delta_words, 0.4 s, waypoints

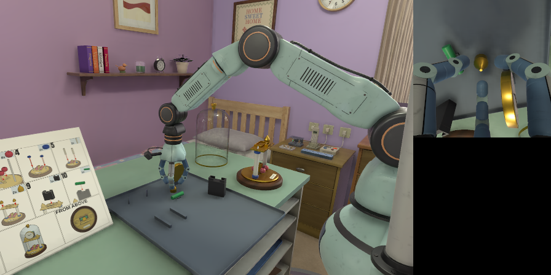R -107 407 830, -1 100 0, -1 0 100, 40, tips 0 -28 147, 24 14 147, -24 14 146. Base. Camera 1298, 1 27 96, 100 -3 0

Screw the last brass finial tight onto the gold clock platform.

R down 20 tipaway 0 close 1t500500500i500500500m500500500 B500500500
